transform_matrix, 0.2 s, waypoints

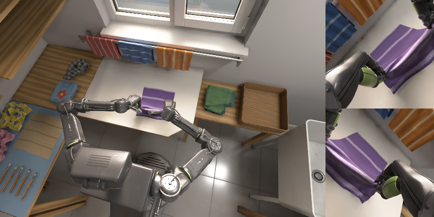R 487 -90 878, 0 1 -100, 98 22 0, 0, tips 15 33 123, 21 46 124, 3 44 124, -13 47 122, -28 49 109. L 472 109 877, -1 0 -100, -99 16 1, 0, tips 15 -36 125, 22 -49 125, 5 -48 125, -13 -47 122, -28 -49 110. Base. Camera 95 -231 1887, 36 16 -92, 25 -97 -7
right matrix: -0.219 0.976 -0.004 0.487 0.976 0.219 0.008 -0.090 0.009 -0.002 -1.000 0.878; gripper: 0.000; thumb: 0.015 0.033 0.123; index: 0.021 0.046 0.124; middle: 0.003 0.044 0.124; ring: -0.013 0.047 0.122; little: -0.028 0.049 0.109
left matrix: -0.158 -0.987 -0.010 0.472 -0.987 0.159 -0.005 0.109 0.006 0.009 -1.000 0.877; gripper: 0.000; thumb: 0.015 -0.036 0.125; index: 0.022 -0.049 0.125; middle: 0.005 -0.048 0.125; ring: -0.013 -0.047 0.122; little: -0.028 -0.049 0.110
base: 0.000 0.000 0.000

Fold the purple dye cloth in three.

right matrix: -0.211 0.977 -0.022 0.492 0.977 0.211 0.005 -0.090 0.010 -0.021 -1.000 0.895; thumb: 0.017 0.054 0.116; index: 0.019 0.033 0.118; middle: 0.004 0.040 0.122; ring: -0.013 0.048 0.122; little: -0.028 0.050 0.109
left matrix: -0.167 -0.986 -0.030 0.479 -0.986 0.167 0.001 0.109 0.004 0.030 -1.000 0.893; thumb: 0.018 -0.063 0.113; index: 0.019 -0.034 0.119; middle: 0.005 -0.042 0.122; little: -0.027 -0.049 0.110
